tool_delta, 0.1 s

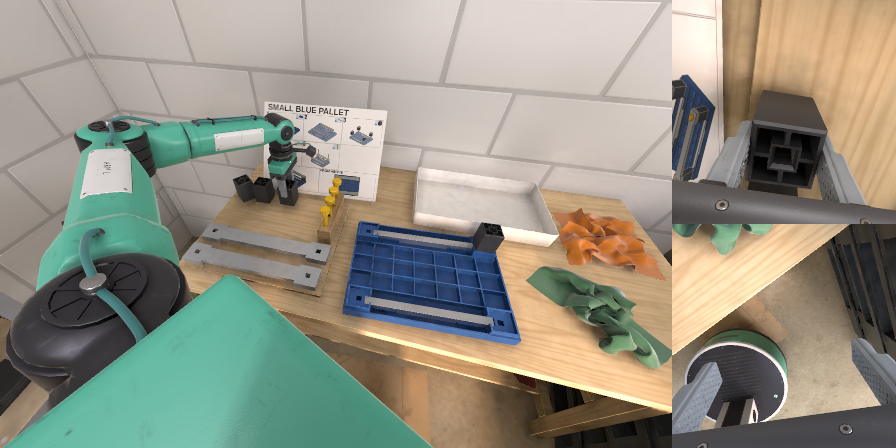R 604 379 75, 0 100 0, 78 0 -63, 110. L -161 551 702, 0 100 0, -25 0 -97, 49. Base. Head 39 46. Camera 1424, 0 72 70, 100 0 0

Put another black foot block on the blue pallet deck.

R500500500 L513505460500500500490
